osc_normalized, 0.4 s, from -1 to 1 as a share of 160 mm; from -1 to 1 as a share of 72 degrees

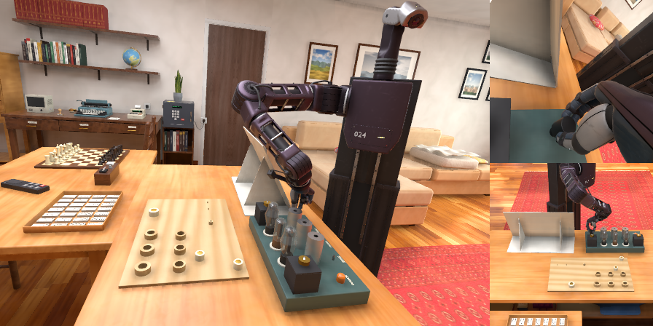R 282 -176 881, 1 0 -100, -100 2 -1, 17, tips 13 24 104, 20 53 105, 5 53 105, -8 34 50, -18 33 45. Base. Camera 1074 27 1259, -85 -44 -28, -48 88 8

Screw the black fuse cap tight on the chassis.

[-0.005, 0.000, 0.000, 0.002, 0.004, -0.510, 0.96, -0.004, -0.021, 0.012, 0.000, 0.004, 0.004, -0.003, 0.004, 0.006, 0.000, 0.006, -0.016, -0.001, 0.008, -0.014, 0.000, 0.000, 0.000]
